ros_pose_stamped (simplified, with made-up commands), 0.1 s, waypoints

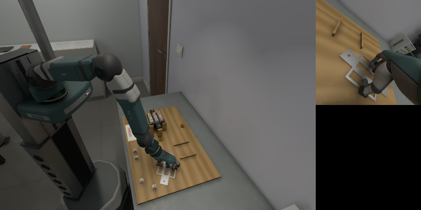R 625 -33 12, 0 -5 -100, 100 -2 1, 29, tips 16 16 108, 16 77 109, 6 44 74. Base. Camera 667 -475 773, -17 77 -61, 98 22 1
pose: {position: {x: 0.6253, y: -0.0329, z: 0.0125}, orientation: {x: 0.714, y: 0.700, z: -0.015, w: 0.018}}
gripper: {position: 0.0295}
thumb: {thumb_x: 0.0159, thumb_y: 0.0161, thumb_z: 0.1076}
index: {index_x: 0.0162, index_y: 0.0774, index_z: 0.1086}
middle: {middle_x: 0.0063, middle_y: 0.0437, middle_z: 0.0740}
base: {forward: 0.0000, left: 0.0000, turn_left: 0.000}

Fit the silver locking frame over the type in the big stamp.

pose: {position: {x: 0.6250, y: -0.0328, z: 0.0117}, orientation: {x: 0.715, y: 0.699, z: -0.017, w: 0.015}}
gripper: {position: 0.0206}
thumb: {thumb_x: 0.0162, thumb_y: 0.0221, thumb_z: 0.1061}
index: {index_x: 0.0167, index_y: 0.0711, index_z: 0.1080}
middle: {middle_x: 0.0063, middle_y: 0.0437, middle_z: 0.0741}
base: {forward: 0.0002, left: 0.0000, turn_left: 0.001}
